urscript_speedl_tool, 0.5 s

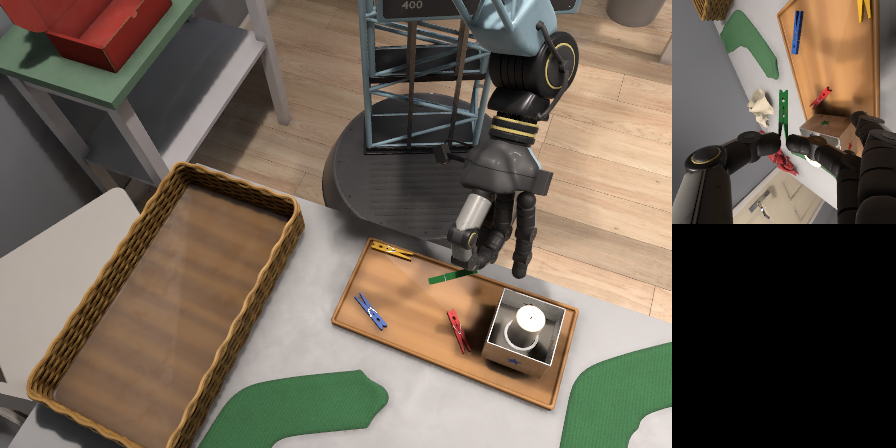R 130 725 336, -27 66 -71, 58 70 43, 5, tips 0 -16 158, 30 96 176, 0 12 161, -30 95 176. Camera 889, -7 87 49, 100 9 0

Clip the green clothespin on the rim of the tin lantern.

speedl(in_tool([-0.061, -0.001, 0.003, 0.11, -0.12, 1.32]), a=5)
rq_move(255)
set_thumb([0.000, 0.000, 0.000])
set_index([0.000, 0.000, 0.000])
set_middle([0.000, 0.000, 0.000])
set_ring([0.000, 0.000, 0.000])
